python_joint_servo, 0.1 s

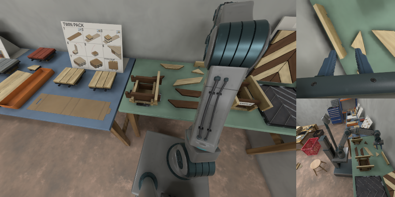R joints -17 26 -28 77 1 62 -80, 659 -68 963, 27 -22 -94, -91 25 -32, 38. Torso joints 320. Base. Camera -7 168 1320, 54 14 -83, 25 -97 0
arm.servo_j([-0.300, 0.450, -0.496, 1.352, 0.021, 1.081, -1.404])
arm.gripper.move(0.038)
torso.move(0.320)
base.move(0.000, 0.000, 0.000)

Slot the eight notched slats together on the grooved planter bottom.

arm.servo_j([-0.208, 0.509, -0.468, 1.298, 0.000, 0.990, -1.581])
